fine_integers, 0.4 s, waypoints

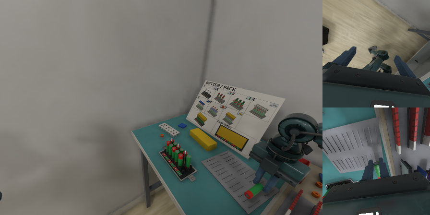R 435 -223 70, -4 8 -100, -76 -64 -2, 17. L 141 469 140, 0 0 -100, 87 -50 0, 110. Base. Head 14 25. Camera 119 22 447, 88 22 -42, 24 -97 0
43473,-22334,6966,-27996,13015,1078,1700,14089,46859,14049,-27181,-15694,40,11000,0,0,0,2445,4328

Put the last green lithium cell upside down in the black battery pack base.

41294,-13602,10966,-29712,8555,-3257,899,14054,46855,13952,-27185,-15694,38,11000,39,37,0,2445,4328
